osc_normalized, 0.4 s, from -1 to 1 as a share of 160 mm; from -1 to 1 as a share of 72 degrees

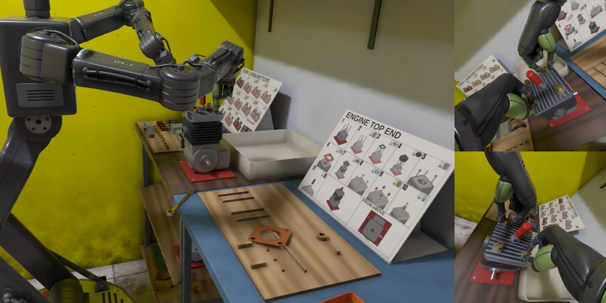R 531 -32 240, -3 8 -100, 24 97 7, 1, tips 15 36 124, 16 59 125, 6 44 64, -10 41 57, -22 41 51. L 459 40 241, 7 -5 -100, -100 -1 -7, 1, tips 16 -36 124, 16 -59 125, 7 -45 63, -10 -42 56, -22 -41 51. Base. Camera 112 -1225 559, 34 87 -35, 94 -35 4

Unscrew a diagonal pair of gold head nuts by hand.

[0.008, 0.002, 0.006, -0.001, -0.001, 0.497, 1.00, 0.000, 0.000, 0.000, 0.000, 0.000, 0.000, 0.000, 0.000, 0.000, -0.006, 0.007, -0.007, -0.003, 0.008, -0.007, 0.004, -0.002, 0.004, 0.003, -0.001, 0.509, 1.00, 0.000, 0.000, 0.000, 0.000, 0.000, 0.000, 0.000, 0.000, 0.000, 0.000, 0.000, 0.000, 0.000, 0.000, 0.000, 0.000, 0.000, 0.000]
